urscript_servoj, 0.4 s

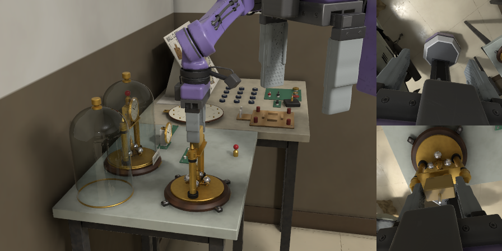R joints 117 79 51 119 -65 -91 105, 422 -345 167, 0 0 -100, -63 -77 0, 54. L joints 142 19 46 82 -9 -99 70, 531 125 414, 0 0 -100, 0 -100 0, 94. Torso joints 820. Base. Camera 836 473 551, -40 -84 -37, -90 44 -2
servoj([2.0371, 1.3734, 0.8893, 2.0772, -1.1326, -1.5845, 1.8327]) # right
rq_move(109) # right
servoj([2.4743, 0.3379, 0.8070, 1.4251, -0.1536, -1.7318, 1.2153]) # left
rq_move(0) # left
set_torso([0.820])
set_base([0.000, 0.000, 0.0000])

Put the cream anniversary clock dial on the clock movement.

servoj([2.1660, 1.4120, 0.9303, 2.0959, -0.9657, -1.7817, 1.8927]) # right
set_base([0.000, 0.000, -0.0001])
